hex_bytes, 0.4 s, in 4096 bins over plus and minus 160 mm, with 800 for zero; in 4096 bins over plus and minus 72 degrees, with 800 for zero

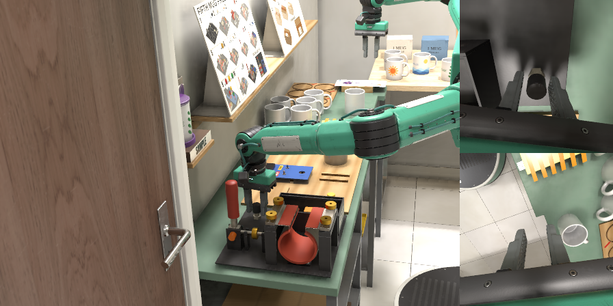R 484 563 2160, 0 100 1, -89 0 46, 28. L 20 809 1475, 1 100 0, -87 1 49, 34. Base. Camera 849, -3 39 92, 100 7 0

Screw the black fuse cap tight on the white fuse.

800800800800800800BF88007FF8007F680372DAFD800800800
